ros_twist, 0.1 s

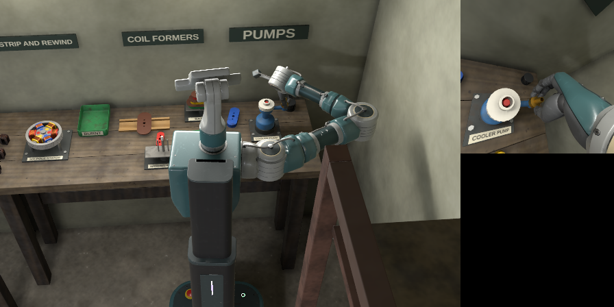R 543 -248 135, 0 0 -100, 91 -42 0, 13, tips 4 33 122, 26 59 125, 6 63 125, -10 43 55, -22 42 51. Base. Camera -1061 -71 1545, 69 1 -73, 2 -100 1

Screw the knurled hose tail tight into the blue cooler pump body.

twist: {linear: {x: -0.005, y: -0.001, z: -0.005}, angular: {x: -0.01, y: -0.03, z: -0.41}}
gripper: {position: 0.000}
thumb: {thumb_x: 0.026, thumb_y: 0.007, thumb_z: -0.007}
index: {index_x: 0.000, index_y: 0.000, index_z: 0.000}
middle: {middle_x: 0.000, middle_y: 0.000, middle_z: 0.000}
ring: {ring_x: 0.000, ring_y: 0.000, ring_z: 0.000}
little: {little_x: 0.000, little_y: 0.000, little_z: 0.000}
cmd_vel: {linear: {x: 0.001, y: -0.001}, angular: {z: -0.01}}
